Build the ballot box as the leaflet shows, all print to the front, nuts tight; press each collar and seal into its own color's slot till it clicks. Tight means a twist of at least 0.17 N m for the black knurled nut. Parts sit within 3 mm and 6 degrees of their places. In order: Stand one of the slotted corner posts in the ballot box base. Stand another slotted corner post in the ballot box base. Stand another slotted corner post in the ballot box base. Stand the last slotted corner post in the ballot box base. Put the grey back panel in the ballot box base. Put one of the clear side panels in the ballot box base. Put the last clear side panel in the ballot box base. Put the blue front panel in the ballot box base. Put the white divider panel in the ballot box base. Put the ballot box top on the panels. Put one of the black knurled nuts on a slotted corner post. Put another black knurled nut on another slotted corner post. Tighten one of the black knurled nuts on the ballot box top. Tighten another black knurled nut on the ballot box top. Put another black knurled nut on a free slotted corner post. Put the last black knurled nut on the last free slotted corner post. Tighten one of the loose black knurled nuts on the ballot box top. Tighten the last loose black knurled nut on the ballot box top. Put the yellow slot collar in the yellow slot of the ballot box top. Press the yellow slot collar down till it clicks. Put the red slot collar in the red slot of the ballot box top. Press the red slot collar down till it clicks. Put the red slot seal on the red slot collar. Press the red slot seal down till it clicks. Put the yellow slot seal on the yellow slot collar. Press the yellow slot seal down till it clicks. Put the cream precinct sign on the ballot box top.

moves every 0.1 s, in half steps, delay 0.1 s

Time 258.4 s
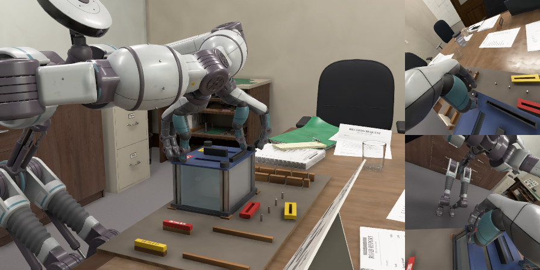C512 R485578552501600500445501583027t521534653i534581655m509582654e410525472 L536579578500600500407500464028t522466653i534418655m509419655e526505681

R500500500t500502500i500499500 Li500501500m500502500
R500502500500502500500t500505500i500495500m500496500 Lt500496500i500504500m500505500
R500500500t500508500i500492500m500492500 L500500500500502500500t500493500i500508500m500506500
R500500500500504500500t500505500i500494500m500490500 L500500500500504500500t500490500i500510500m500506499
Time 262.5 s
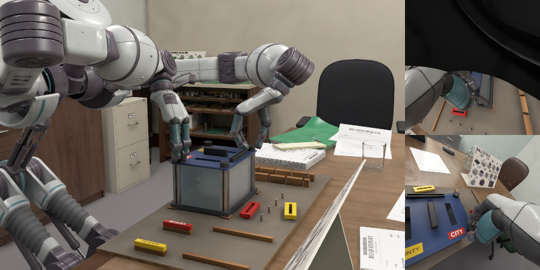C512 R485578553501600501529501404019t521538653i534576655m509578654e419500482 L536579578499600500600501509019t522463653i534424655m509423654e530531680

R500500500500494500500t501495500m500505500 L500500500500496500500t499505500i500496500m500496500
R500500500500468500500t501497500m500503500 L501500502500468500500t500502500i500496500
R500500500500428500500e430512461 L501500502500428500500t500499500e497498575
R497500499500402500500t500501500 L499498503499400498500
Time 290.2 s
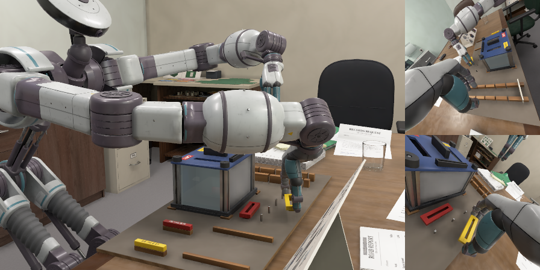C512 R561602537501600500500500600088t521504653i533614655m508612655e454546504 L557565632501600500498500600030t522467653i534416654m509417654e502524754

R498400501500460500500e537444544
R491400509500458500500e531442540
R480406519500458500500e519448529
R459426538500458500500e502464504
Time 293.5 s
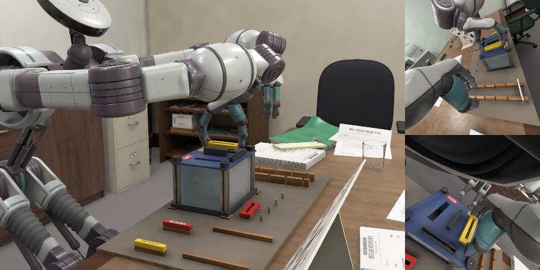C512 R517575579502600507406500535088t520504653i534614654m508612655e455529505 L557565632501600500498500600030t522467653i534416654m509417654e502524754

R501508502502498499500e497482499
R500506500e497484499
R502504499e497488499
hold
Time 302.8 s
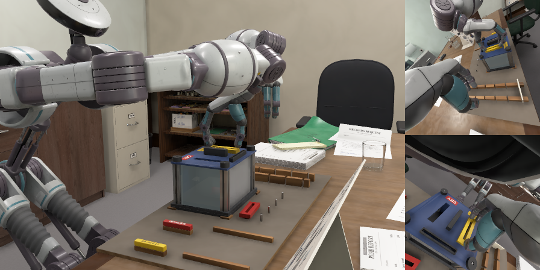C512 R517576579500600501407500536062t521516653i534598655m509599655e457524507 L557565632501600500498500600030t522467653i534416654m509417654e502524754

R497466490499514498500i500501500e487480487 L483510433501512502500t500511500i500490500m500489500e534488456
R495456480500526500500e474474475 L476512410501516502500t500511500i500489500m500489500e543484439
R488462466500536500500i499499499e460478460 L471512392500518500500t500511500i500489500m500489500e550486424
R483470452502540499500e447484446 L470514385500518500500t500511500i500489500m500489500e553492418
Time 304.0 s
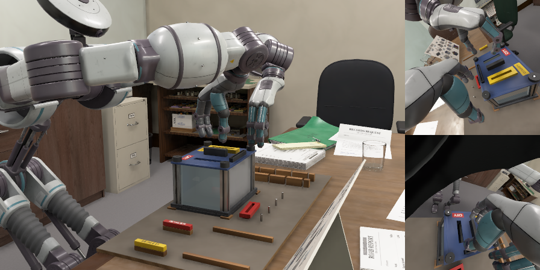C512 R508565552500600499456500590062t522517653i533599654m509599655e426519481 L541574569500600501534500594102t521503653i534381655m509381654e527522701

R480496441500540500500 L470516385498520501500e516508383
R480500441500540500500 L470524390498518501500e511510386
R480502441500540500500 L474544397499514498500
R479502439500542500500 L478560410499510498500
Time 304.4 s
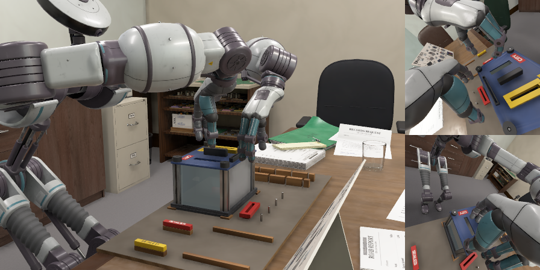C512 R504565540500600499483501599062t522517653i533599654m509599655e411519474 L535579546499600501546500589102t521503653i534381655m509381654e530524677

R480500441500542500500 L484584441
R481500443500542500500e422502474 L493602477e502550477
R481498443499540498500e424498477 L500602500e502544499
R479498444499540498500e423500480 L502584504e501538502
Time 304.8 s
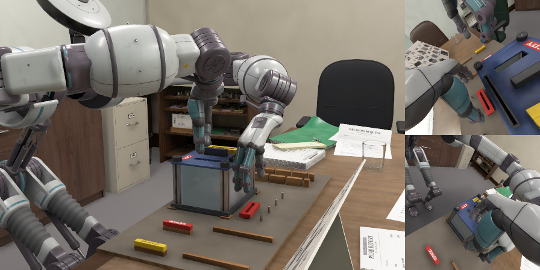C512 R501565529499600499509501600062t521517653i533599654m509599655e400520469 L533596538499600501548500588102t521503653i534381655m509381654e530531669

R478500442500542500500e427504483 L501558502
R479500439500542500500e430504485 L500536500
R479500439500540500500e429502488 L500516500
R480498441499540498500
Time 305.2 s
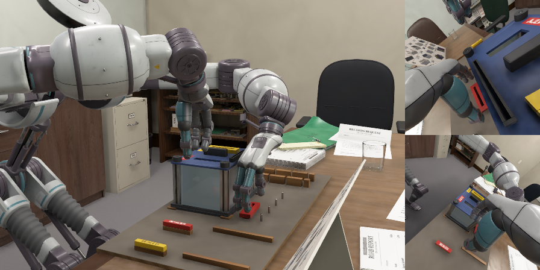C512 R496565515499600499540501591062t521517653i533599654m509599655e381520465 L533606538499600500548500588102t521503653i534381655m509381654e530537669

R479502444500542500500
R480500441500542500500
R480500441500540500500
R481500443499538498500
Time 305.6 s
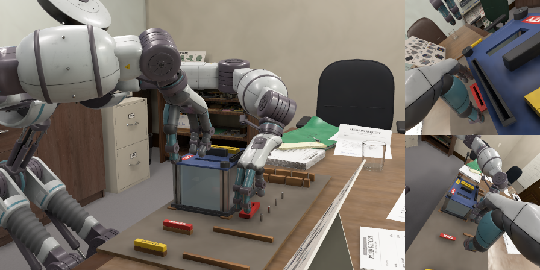C512 R492565503499600500565501576062t521517653i533599654m509599655e368521464 L533607538499600500548500588102t521503653i534381655m509381654e530538669

R482502451499536498500e449498501
R484500459500530500500e458500501
R490498471500520500500e471500501
R494500483498512501500
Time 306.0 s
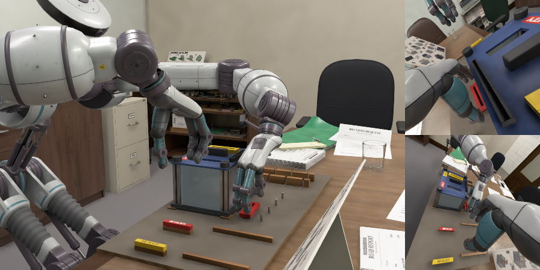C512 R489565495499600500579500561062t521517653i533599654m509599655e361522464 L533607538499600500548500588102t521503653i534381655m509381654e530538669

R498500492
hold
hold
R500500500
hold
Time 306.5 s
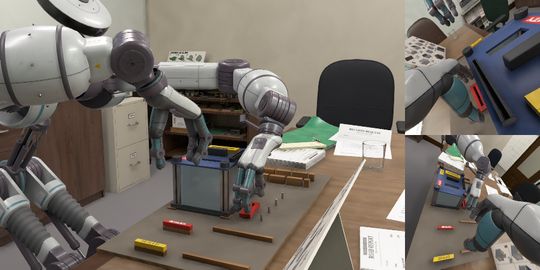C512 R489565494499600500581501559062t521517653i533599654m509599655e359522464 L533607538499600500548500588102t521503653i534381655m509381654e530538669

hold
L500506500
L501512502
L501520502
L500522500
L500520500
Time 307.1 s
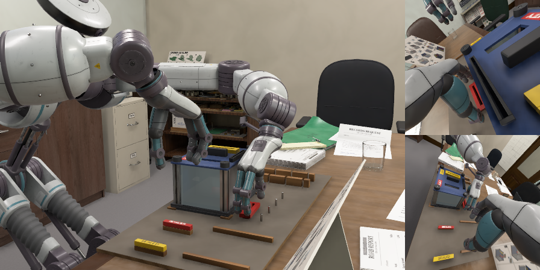C512 R489565494499600500581501559062t521517653i533599654m509599655e359522464 L533609539499600500548500588102t521503653i534381655m509381654e530540669

L500516500
hold
hold
hold
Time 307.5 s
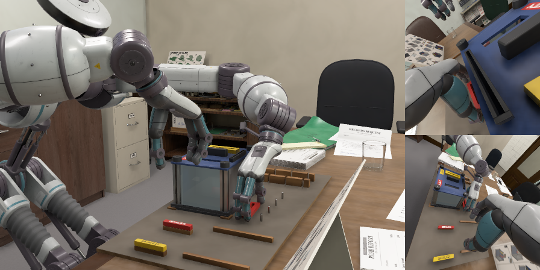C512 R489565494499600500581501559062t521517653i533599654m509599655e359522464 L533612539499600500548500588102t521503653i534381655m509381654e530541669

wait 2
Lt500496500i500503500m500504500
Lt500495500i500505500m500505500
Lt500495500m500505500
Lt500495500i500505500m500505500
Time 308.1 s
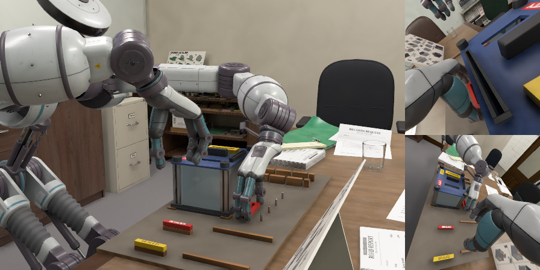C512 R489565494499600500581501559062t521517653i533599654m509599655e359522464 L533612539499600500548500588094t522499653i534385655m509385654e530541669

Lt500495500i500505500m500505500
Lt500501500i500499500m500505500
Lt500498500i500501500m500501500
Lt500494500i500502500m500501500
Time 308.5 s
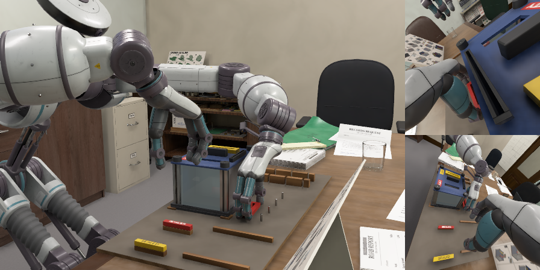C512 R489565494499600500581501559062t521517653i533599654m509599655e359522464 L533612539499600500548500588091t521499653i534386655m509389654e530541669

Lt500489501i500505501m500502500
Lm500503500
Lt500490501i499506501m500505500
L500498500i499506500
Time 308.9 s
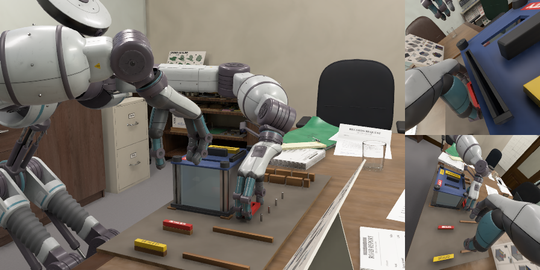C512 R489565494499600500581501559062t521517653i533599654m509599655e359522464 L533612539499600500548500588088t521496653i534387655m509388655e530541669

L500486500
L500466500
L500434500e501462502
L499410498e500448504
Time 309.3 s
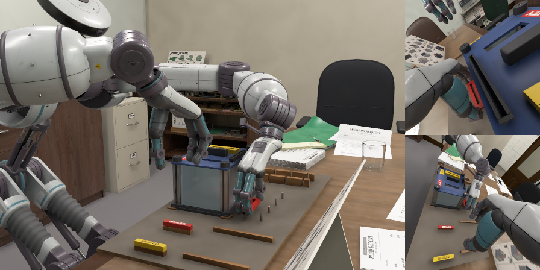C512 R489565494499600500581501559062t521517653i533599654m509599655e359522464 L533606539499600500547500588088t521497653i533387655m509389655e530538670

L499390498e499440503
L496388502e498444501
L491386504e496442506
L482394509500502500500e495446509
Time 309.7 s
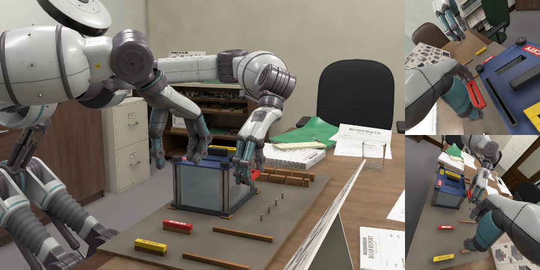C512 R489565494499600500581501559062t521517653i533599654m509599655e359522464 L533583539500600500548500588088t521497653i533387655m509389655e530526671

L472422511500512500500
L469454513500526500500
R500502500500502500500 L470478512500536500500
L474486511500538500500
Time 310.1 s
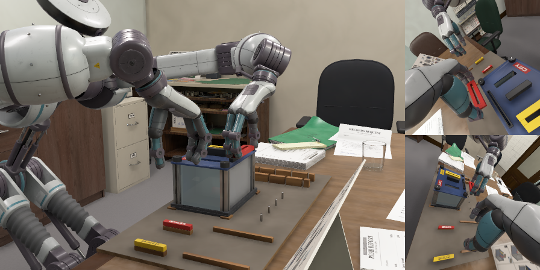C512 R489565494499600500581501558062t521517653i533599654m509599655e359522464 L527571542500600499560501580088t521497653i533387655m509389655e529522671

L474490511500540500500e499508480
L473490513500540500500e499504476
L473488513500540500500e498500474
L474492511500540500500
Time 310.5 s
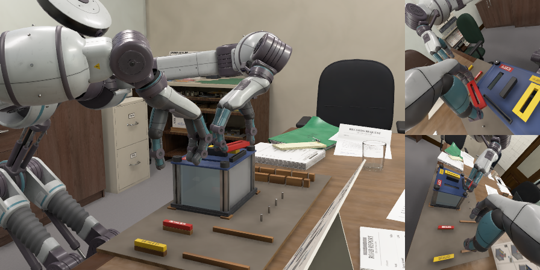C512 R489565494499600500581501558062t521517653i533599654m509599655e359522464 L522569544501600498578501563088t521497653i533387655m509389655e529524668

L474494511500542500500
L472496511500542500500
L472494511500540500500e497500475
L470496512500540500500
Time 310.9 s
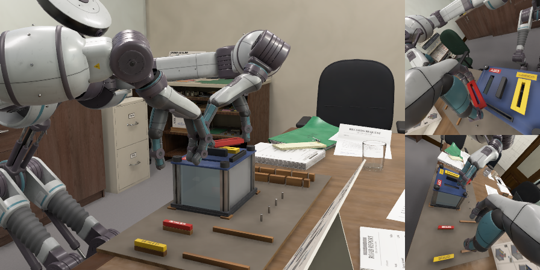C512 R489565494499600500581501558062t521517653i533599654m509599655e359522464 L516567546500600496594501535088t521497653i533387655m509389655e529525663

L473496513500540500500
L471500514500540500500
L472502511500540500500e496502478
L472504511500540500500e496500473
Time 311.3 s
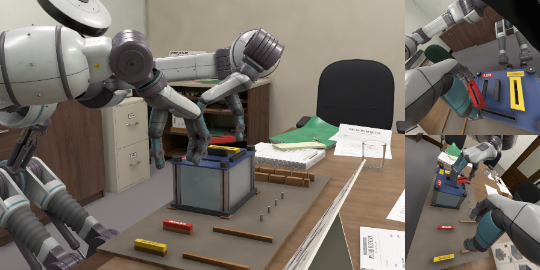C512 R489565494499600500581501558062t521517653i533599654m509599655e359522464 L510567549499600495600501508088t521497653i533387655m509389655e528526658

L472506511500540500500e496504473
L472512511500540500500t502491500i500505500e496510473
L478518509501540502500e495512471
L484522508501540502500e495514471
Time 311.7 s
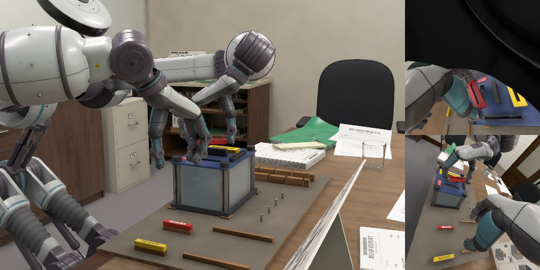C512 R489565494499600500581501558062t521517653i533599654m509599655e359522464 L505569552498600494598501480088t522497653i534387654m509389655e527527653

L491528504499540503500e494512470
L496528500498538501500e493512468
L498526501500534500500e493510472
L498524501500528500500t499490501e495498480
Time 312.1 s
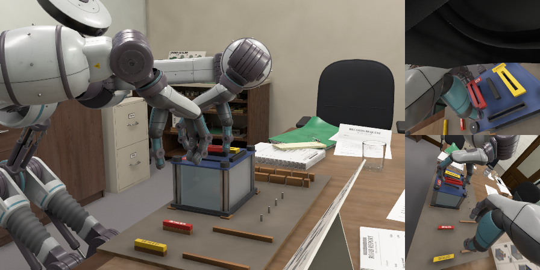C512 R489565494499600500581501558062t521517653i533599654m509599655e359522464 L503574552495600494589502454088t522497653i534387654m509389655e526530648

L500516500500518500500e496482487
L502510499502510499500e496476491
R500498500
hold
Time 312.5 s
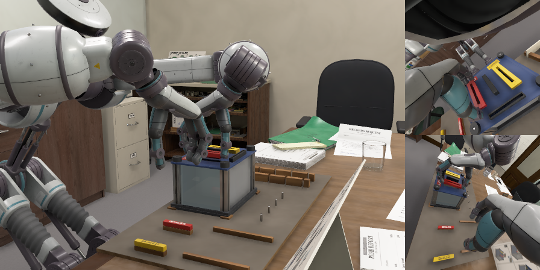C512 R489565494499600500581501558062t521517653i533599654m509599655e359522464 L504577552494600495584502446088t521497653i534387654m509389655e526527646

L500500500
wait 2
Lt503491501
hold
Lt503491500
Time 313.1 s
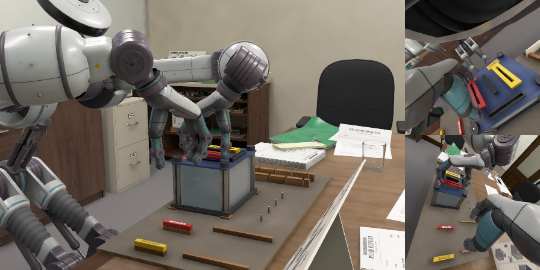C512 R489565494499600500581501558062t521517653i533599654m509599655e359522464 L504577552494600495584502446088t522497654i534387654m509389655e526527646

Lt501491500
Lt500491500
Lt499491500i500504500
hold
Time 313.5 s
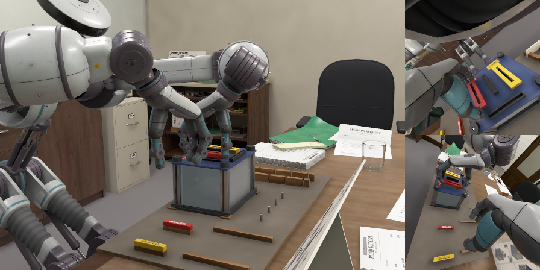C512 R489565494499600500581501558062t521517653i533599654m509599655e359522464 L504577552494600495584502446088t524497653i534387654m509389655e526527646

hold
hold
L499504498496502502500
L497508499
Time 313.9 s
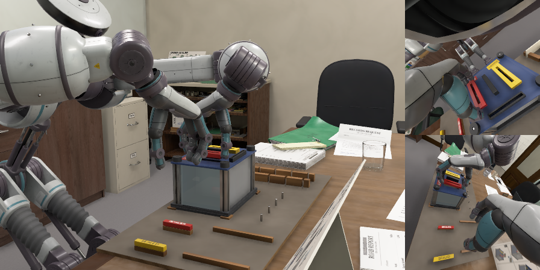C512 R489565494499600500581501558062t521517653i533599654m509599655e359522464 L504577552494600495584502446088t523497653i534387654m509389655e526527646

L497510499
hold
L500504500
L500504500
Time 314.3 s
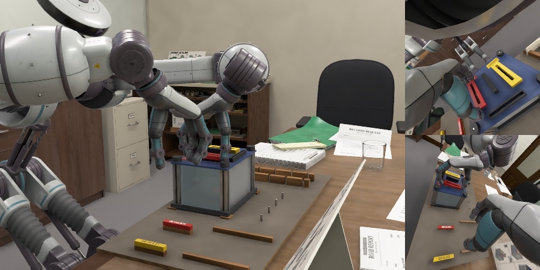C512 R489565494499600500581501558062t521517653i533599654m509599655e359522464 L503578552494600494584502446088t523497653i534387654m509389655e526528646

L501504502
L502502504
L504502503
hold
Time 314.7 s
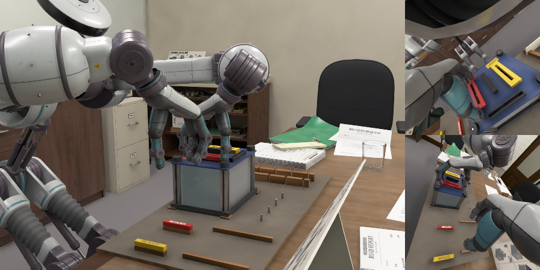C512 R489565494499600500581501558062t521517653i533599654m509599655e359522464 L503579552494600494584502446088t523497653i534387654m509389655e526529646

L502502499502500499500
L501502497504500496500
L498502496508500494500
L496502496508500494500
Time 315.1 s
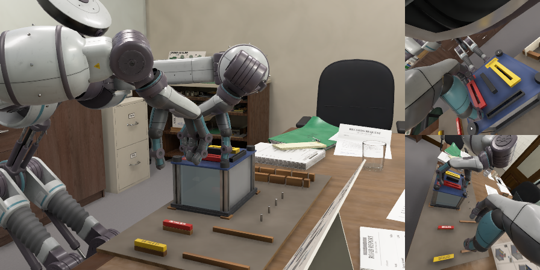C512 R489565494499600500581501558062t521517653i533599654m509599655e359522464 L504579552496600496584502446088t522497653i534387654m509389655e525528645

L496500497504500496500
hold
hold
hold
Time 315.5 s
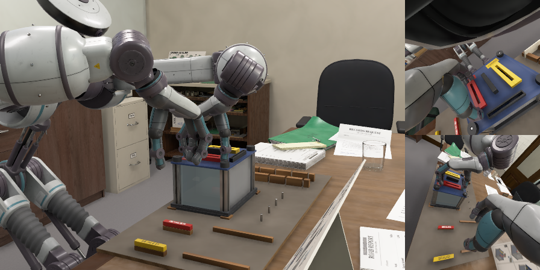C512 R489565494499600500581501558062t521517653i533599654m509599655e359522464 L503579552498600498584501446088t523497653i534387654m509389655e525528643

hold
Lt500496500i500502500m500502500
Lt499500500i500501500m500501500
Lt500501500i500499500m500499500
Li500499500
Lt500501500i500498500m500498500
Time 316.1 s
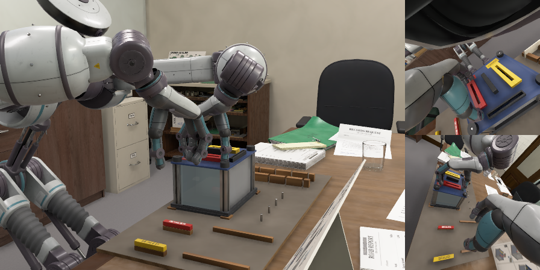C512 R489565494499600500581501558062t521517653i533599654m509599655e359522464 L503579552498600498584501446091t523499653i534386654m509388655e525528643

hold
Lt500503500i500497500m500497500
Lt500502500i500498500m500497500
Lt499501500i500499500
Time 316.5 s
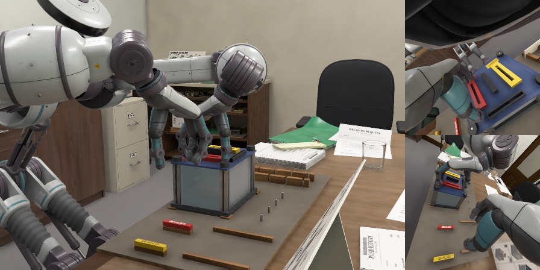C512 R489565494499600500581501558062t521517653i533599654m509599655e359522464 L503579552498600498584501446097t523501653i534383654m509385655e525528643

Li500501501
L500494500502500499500
L502484499504500498500e496482497
L502480499503498496500t499499501
L501482502
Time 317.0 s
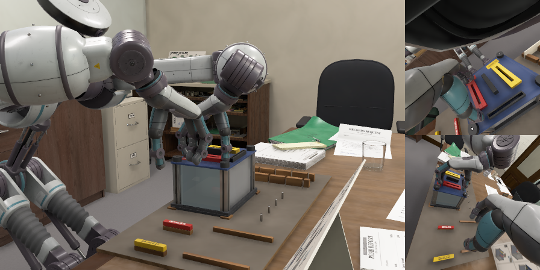C512 R489565494499600500581501558062t521517653i533599654m509599655e359522464 L504577552499600500584501446096t522501653i534384655m509384655e525525643

L499490503t500499500
hold
hold
hold
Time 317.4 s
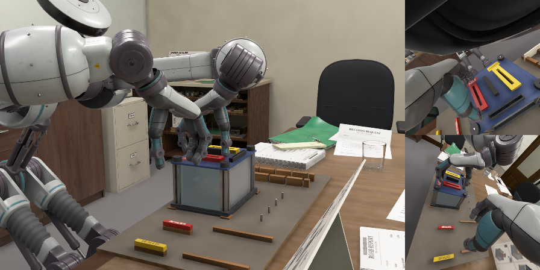C512 R489565494499600500581501558062t521517653i533599654m509599655e359522464 L504575552499600500584500446095t521500653i534384655m509384655e525524643

hold
Lt500496500i500502500m500503500
Lt500492500i500505500m500507500
Lt500489500i500509500m500510500
Lt500489500i500510500m500511500
Lt500495500i500510500m500505500
